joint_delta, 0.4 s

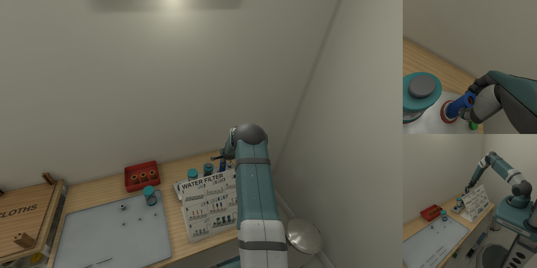R joints 20 58 88 -3 1, 679 -209 129, 1 1 -100, 93 -36 0, 30, tips 15 24 124, 21 69 125, 4 69 125. Torso joints 756. Base. Camera 22 145 940, 74 -25 -62, -32 -95 0

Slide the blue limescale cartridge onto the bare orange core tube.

R501527488484499486t501512497i500492498m500495498 B500500500
